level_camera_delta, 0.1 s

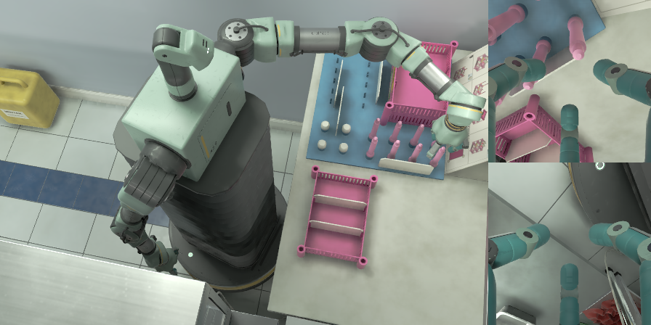R -452 1949 420, 0 100 8, 100 0 -1, 40, tips 0 -28 147, 24 14 147, -24 14 147. L 452 1390 627, -1 100 0, 96 1 -28, 48, tips 0 32 147, 28 -16 147, -28 -16 146. Base. Camera 2428, -8 92 39, 100 8 0

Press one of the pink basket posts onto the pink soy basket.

R500500500500500500501t500500500m500500500 L523507507500487499499t500500499i500500500m500499500 B500500500
